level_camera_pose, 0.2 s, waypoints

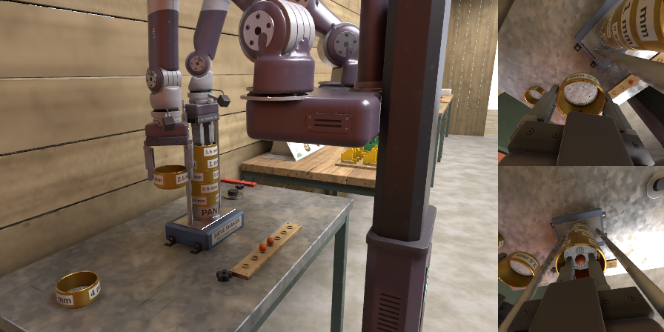R -128 195 982, 1 100 0, 51 -1 86, 28. L -192 230 844, 0 100 -1, 100 0 8, 81. Base. Camera 1210, 0 24 97, 100 2 0
R468549495501600500551499586028 L452557461500600499600500508081 B500500500

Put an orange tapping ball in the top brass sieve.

R471541493 L452557461500600500600500508070
